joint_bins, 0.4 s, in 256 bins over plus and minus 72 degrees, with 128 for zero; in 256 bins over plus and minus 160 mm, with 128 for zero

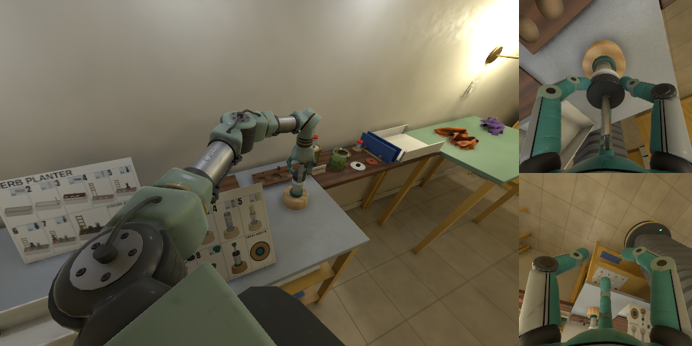R joints 123 -12 131 83 29 78 -44, 545 -350 299, 0 0 -100, -88 48 0, 55, tips 0 -36 147, 31 18 147, -31 18 147. L joints 90 36 -102 52 -110 96 -40, 629 355 163, 0 -3 -100, 89 -46 1, 49, tips 0 32 146, 27 -17 145, -30 -16 146. Torso joints 487. Base. Head 44 40. Camera 84 59 673, 55 54 -64, 70 -71 0

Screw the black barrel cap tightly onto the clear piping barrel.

128 128 128 128 128 128 128 99 128 128 128 128 128 128 128 128 128 129 126 124 125 131 128 78 61 128 127 127 127 129 127 129 129 127 128 128 128 128 128 128
